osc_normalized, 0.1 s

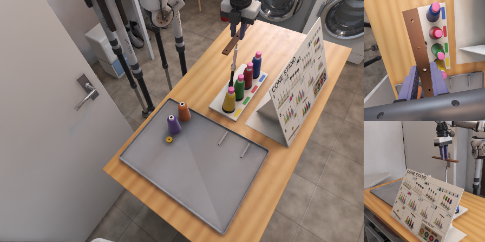R 604 98 314, -3 10 -99, 94 34 0, 21. Base. Camera 1020 -397 820, -45 23 -86, 60 79 -11

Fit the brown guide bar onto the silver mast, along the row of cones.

[-0.009, 0.010, -0.039, 0.000, 0.000, 0.000, 1.00, 0.000, 0.000, 0.000]
